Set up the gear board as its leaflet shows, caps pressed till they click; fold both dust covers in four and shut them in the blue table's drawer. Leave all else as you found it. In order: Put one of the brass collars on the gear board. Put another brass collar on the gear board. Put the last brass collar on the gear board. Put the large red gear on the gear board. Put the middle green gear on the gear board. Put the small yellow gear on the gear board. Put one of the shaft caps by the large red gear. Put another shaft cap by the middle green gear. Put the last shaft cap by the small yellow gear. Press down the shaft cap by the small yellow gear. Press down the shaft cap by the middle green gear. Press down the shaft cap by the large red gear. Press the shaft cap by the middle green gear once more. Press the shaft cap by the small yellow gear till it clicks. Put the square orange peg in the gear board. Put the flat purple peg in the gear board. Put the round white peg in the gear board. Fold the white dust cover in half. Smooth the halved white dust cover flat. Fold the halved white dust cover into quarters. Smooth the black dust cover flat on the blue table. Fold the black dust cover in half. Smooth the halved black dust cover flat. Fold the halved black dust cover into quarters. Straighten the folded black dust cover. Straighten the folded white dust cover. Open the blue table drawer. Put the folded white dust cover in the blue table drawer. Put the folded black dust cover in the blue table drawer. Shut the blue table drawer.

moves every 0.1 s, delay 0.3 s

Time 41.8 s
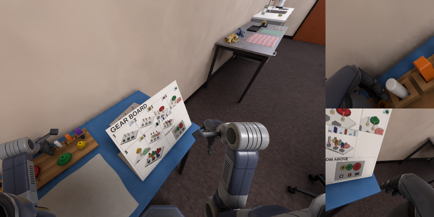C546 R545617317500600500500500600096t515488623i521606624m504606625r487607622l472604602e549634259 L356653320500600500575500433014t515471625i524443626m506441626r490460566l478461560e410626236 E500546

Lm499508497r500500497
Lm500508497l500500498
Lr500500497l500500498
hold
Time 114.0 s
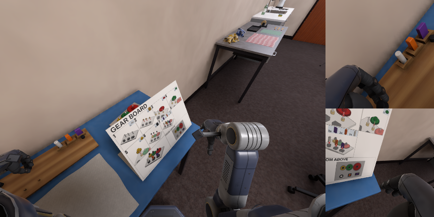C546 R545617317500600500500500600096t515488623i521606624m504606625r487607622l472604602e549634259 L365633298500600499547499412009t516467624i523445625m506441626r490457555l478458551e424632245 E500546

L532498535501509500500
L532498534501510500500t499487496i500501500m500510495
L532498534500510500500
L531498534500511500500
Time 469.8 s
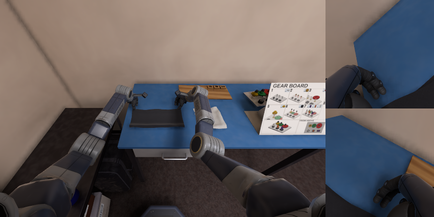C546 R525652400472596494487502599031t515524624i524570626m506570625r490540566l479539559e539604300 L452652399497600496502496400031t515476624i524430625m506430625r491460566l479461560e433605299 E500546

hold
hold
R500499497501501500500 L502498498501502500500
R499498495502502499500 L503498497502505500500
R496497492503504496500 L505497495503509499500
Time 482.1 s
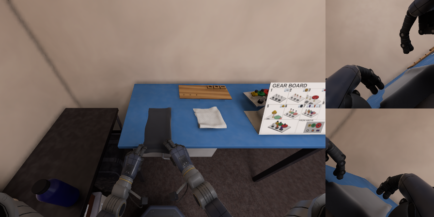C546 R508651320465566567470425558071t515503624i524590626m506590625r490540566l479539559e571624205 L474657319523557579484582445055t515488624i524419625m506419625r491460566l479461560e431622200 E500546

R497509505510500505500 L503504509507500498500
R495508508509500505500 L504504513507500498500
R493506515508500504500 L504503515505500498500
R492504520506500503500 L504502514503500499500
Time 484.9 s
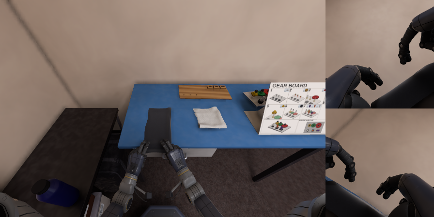C546 R503658326459550577477413544071t515503624i524590626m506590625r490540566l479539559e565630213 L477661325524547585487588455075t515498624i524409625m506408625r491460566l479461560e434627207 E500546

R499506501496500498500 L501503502495500502500
R499507502497501499500 L501504503497500501500
R500508502 L501505503498500500500
R500507500 L501506502
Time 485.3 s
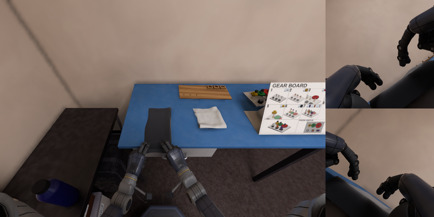C546 R503661326461557572473418551071t515503624i524590626m506590625r490540566l479539559e566629213 L477662325523554581485584448075t515498624i524409625m506408625r491460566l479461560e434626205 E500546

R500507500 L500506501
R500507500 L500505500
R500505499 L500504499500500501500
R500503499 L500502499
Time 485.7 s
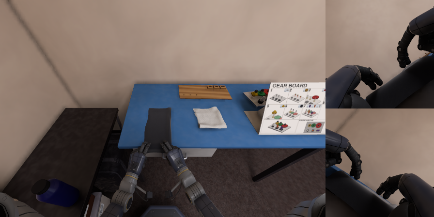C546 R503664327462558572473419552071t515503624i524590626m506590625r490540566l479539559e565630214 L477665326523556580485583446075t515498624i524409625m506408625r491460566l479461560e434627207 E500546

hold
Lm500501500
Li500500501
Lm500502500
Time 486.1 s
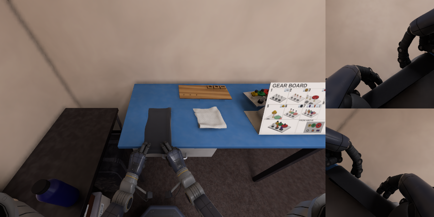C546 R503666327462558572473419552072t515503624i524591625m506591625r490540566l479539559e565630214 L477666326522556580485583446076t515498624i524408625m506407625r491460566l479461560e435627207 E500546

hold
Li500501500
hold
L500501500i500501500
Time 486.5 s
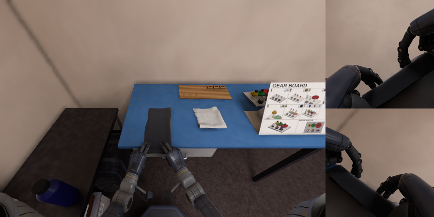C546 R503666327462558572473419552072t515503624i524591625m506591625r490540566l479539559e565630214 L477666326522556580485583446076t515498624i524408626m506407625r491460566l479461560e435627207 E500546

Lm501503500
Ri499499500 Li500502500m501503501
hold
Rm500499501
Li499502500m500503500
Ri500498500
Rm501498500
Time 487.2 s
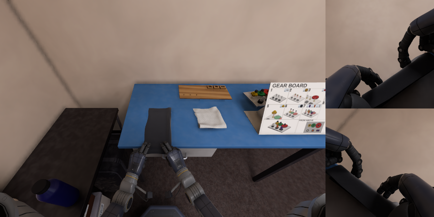C546 R503666327462558572473419552072t515503624i523591625m506591625r490540566l479539559e565630214 L477666326523556580485583447076t515498624i524408625m507408626r491460566l479461560e435627207 E500546

Lm499503500
R500501501 L500502501
R500502503 L500502503
R500502505i500499500m500499499 L500502505
R500502507 L500502507m500503499
R500502508 L500502508i501502500
R500501508m499498500 L500502508
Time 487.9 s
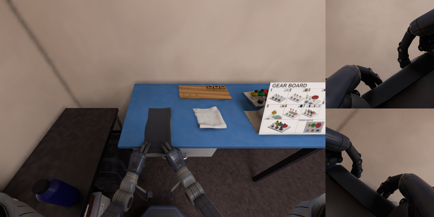C546 R503666328462558572473418551072t515503624i523591625m507591625r490540566l479539559e565631216 L477666327523555580485583447075t515498624i523408625m506408626r491460566l479461560e435628209 E500546

R500501508i500498500 L500502508
R501501507 L500502506m500503501
R501501504 L500502504i500501501
R501502503i501498500r500500501
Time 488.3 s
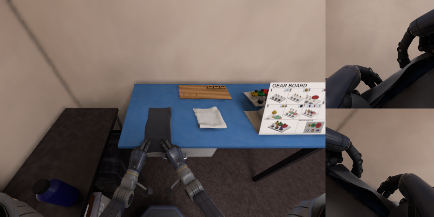C546 R503666331462558572473418551072t515503624i524591625m506590625r490540566l479539559e564632218 L477666330523555580485583447075t515498624i524408625m506408624r491460566l479461560e435629211 E500546

hold
Ri500498501m500499501r500500502 Lm500503500
Li499502500
Ri500499501
hold
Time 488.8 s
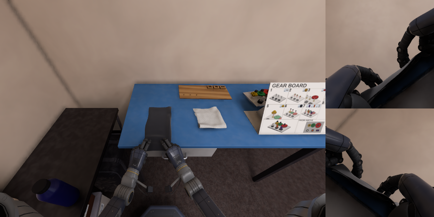C546 R503666332462558572473418551071t515503624i524590625m506590625r490540565l479539559e564632219 L477666331523555580485583447075t515498624i524408626m506408625r491460566l479461560e436629212 E500546

Rm499500500
R500501503t500505500i500497500m500495500 L500501501t500495500i500504500m500506500
R500495502t500506500i500498499 L501494502t500494500
R499488501500499500500t500506500i500498499r500500501 L502488501i500504500
R499487499t500505500i500496500m500495500 L502487500500500499500t500495500i500504500m500505500
R499490496501500501500t500505500i500494500m500495499 L502490498502500499500t500495500i500504500m500505500
R500494495502500501500t500504500i500494500m500495499 L502494497t500495500i500504500m500505500
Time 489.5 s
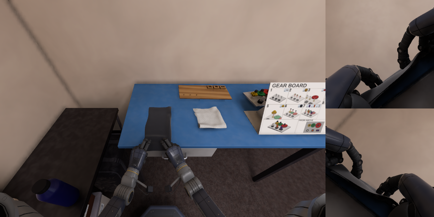C546 R503664332462558572473419551064t515508624i524588625m506586626r490540566l479539559e564632218 L478664331522556580485583446067t515494624i523411626m506413625r491460566l479461560e436629210 E500546

R500496496503500502500t500504500i500495500m500495500 L502496497502500500500t500495500i500504500m500505500
R501498497503500502500t500504500i500495500m500496500 L501497498503500499500t500496500i500504500m500505500
R501499497503500501500t500504500i500495500m500496500 L500498498503500499500t500496500i500505500m500505500
R501498497503500501500t500504500i500495500m500495500 L500498497502500499500t500496500i500505500m500505500
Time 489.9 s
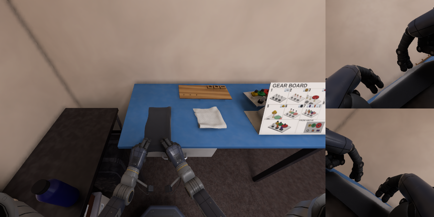C546 R503660331461556573473417550052t515513624i524582625m506580625r490540566l479539559e565631216 L479661331523554581485584448056t515488624i523416626m506419625r491460566l479461560e436628210 E500546

R501498497503500502500t500504500i500495500 L500498496502500499500t500496500i500505500m500505500
R502498497503500502500t500504500i500495500m500495500 L499498497503500500500t500496500i500505500m500505500
R502498497503500501500t500504500i500495500m500495500 L499498497503500500500t500496500i500505500m500505500
R501498497503500501500t500504500i500495500m500495500 L499498497503500499500t500496500i500506500m500505500
